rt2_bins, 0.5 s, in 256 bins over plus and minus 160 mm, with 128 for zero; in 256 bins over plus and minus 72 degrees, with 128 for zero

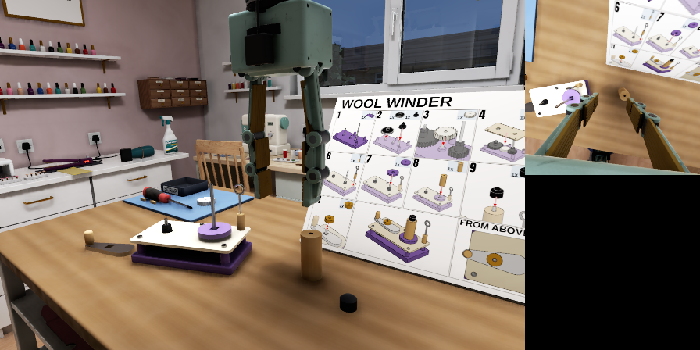R 648 -78 143, 1 0 -100, -11 -99 0, 72. Base. Camera 208 -296 270, 84 49 -22, 50 -87 -4

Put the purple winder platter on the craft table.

0 119 215 154 128 128 153 151 128 128 128
